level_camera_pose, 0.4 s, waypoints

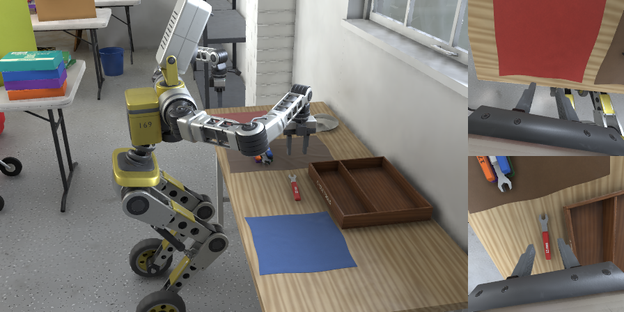R 216 735 1435, 0 100 0, 99 0 13, 45. L -67 749 1938, 0 100 0, 5 0 -100, 40. Base. Camera 866, 0 47 89, 100 0 0
R554684609500600500599500513045 L483687735500600500505500400040 B500500500

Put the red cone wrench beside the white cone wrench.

R554684609500600500599500512045 L483687735500600500504500400040 B457502437
